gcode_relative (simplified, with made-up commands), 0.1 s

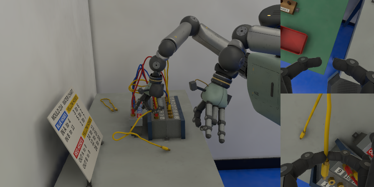R 577 -210 176, 14 -5 -99, 52 -85 12, 0, tips 0 -10 128, 23 81 144, 0 7 130, -23 76 146. L 561 313 304, 46 4 -89, 1 -100 -4, 17, tips 0 18 129, 23 -101 131, 0 -17 131, -23 -101 131. Base. Camera 940 1211 726, -21 -93 -30, -97 23 -5

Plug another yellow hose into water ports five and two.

T1 G91 G1 X0.1 Y-0.9 Z23.8 A0.7 B-1.6 C-0.6 S0.0
T1 M100 (thumb) 0.0 1.3 -1.0
T1 M100 (middle) 0.0 -2.9 -2.1
T2 G91 G1 X-7.0 Y10.0 Z-10.4 A-0.4 B2.0 C0.1 S17.2
